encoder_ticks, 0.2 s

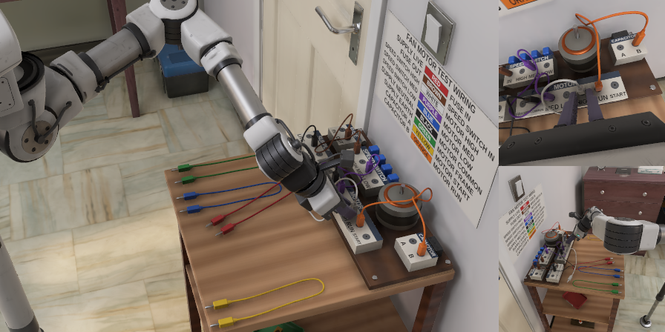R joints -16 102 106 114 128 67 86, 730 -319 879, 61 -19 -77, -30 -95 0, 17. Torso joints 623. Base. Camera 80 -944 1802, 41 61 -68, 83 -56 -1
1866,3212,3259,3345,3504,2814,3026,17,623,0,0,2048

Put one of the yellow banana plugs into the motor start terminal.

1851,3242,3224,3395,3459,2841,3016,17,623,0,0,2048
